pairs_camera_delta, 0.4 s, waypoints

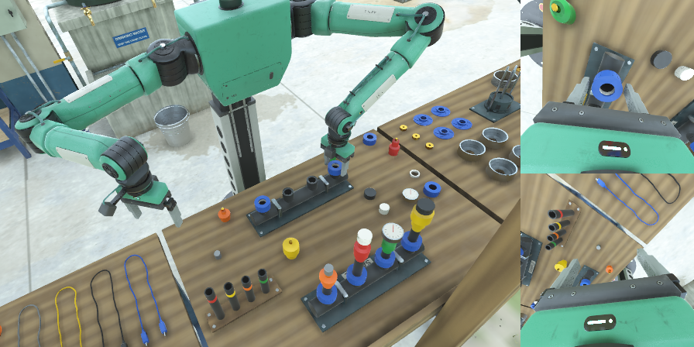R -260 111 852, 11 69 72, -95 -14 28, 110. L 270 -24 1209, 10 68 73, 64 52 -57, 67. Base. Camera 983, -11 -68 -72

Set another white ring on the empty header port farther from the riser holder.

R: position x=+0 y=+0 z=+0 | L: position x=+7 y=-37 z=-3 rotation rx=-0.6 ry=-2.9 rz=-3.1 grip=-4 | base forward=+0 left=+0 turn_left=+0.0
